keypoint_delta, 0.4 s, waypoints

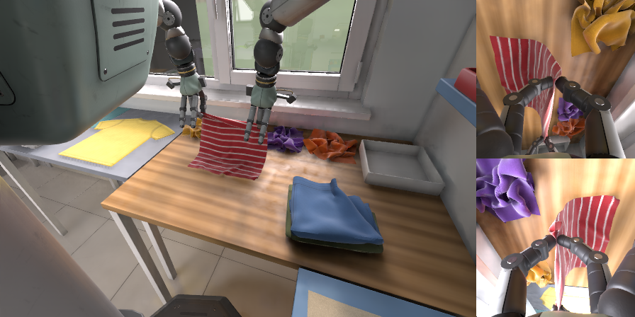R 65 335 670, -4 98 17, -35 15 -93, 0, tips 0 -8 144, 23 103 129, 0 9 146, -23 102 129. L -152 321 762, 15 98 10, 33 -15 93, 0, tips 0 8 144, 23 -102 129, 0 -9 146, -23 -103 129. Base. Camera 482, -3 58 82, 100 5 0

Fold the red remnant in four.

R502536504497501494497500494t500504498i500500500m500494498r500500500 L500530499496501493496500493t500496499i500501500m500507497r500500500 B500500500
